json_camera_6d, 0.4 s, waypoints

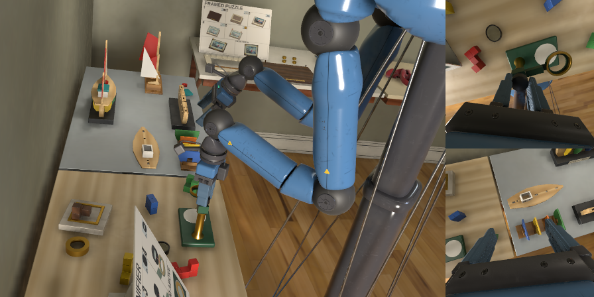R -67 -116 1545, -68 58 45, 1 -61 79, 94. L -48 131 1277, -17 86 49, 32 -42 85, 31. Base. Camera 895, 17 -86 -49
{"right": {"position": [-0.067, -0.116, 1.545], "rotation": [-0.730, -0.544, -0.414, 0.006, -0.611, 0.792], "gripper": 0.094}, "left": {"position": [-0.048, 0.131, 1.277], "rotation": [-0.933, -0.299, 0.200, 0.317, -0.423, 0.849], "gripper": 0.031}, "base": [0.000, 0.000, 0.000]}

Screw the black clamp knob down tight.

{"right": {"position": [-0.067, -0.116, 1.546], "rotation": [-0.730, -0.544, -0.414, 0.006, -0.610, 0.792], "gripper": 0.094}, "left": {"position": [-0.048, 0.131, 1.277], "rotation": [-0.961, -0.253, 0.110, 0.218, -0.452, 0.865], "gripper": 0.046}, "base": [0.000, 0.000, 0.000]}
